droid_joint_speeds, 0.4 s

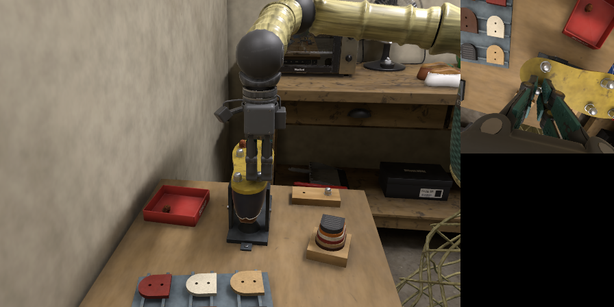R joints 96 8 86 98 96 86 -96, 627 221 175, -1 0 -100, 10 -100 0, 11. Torso joints 634. Camera 547 927 535, 18 -89 -41, -98 -19 -2

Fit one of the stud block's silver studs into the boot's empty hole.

[0.05, -0.01, -0.05, 0.00, 0.04, -0.04, 1.98, 1.00, 0.002]
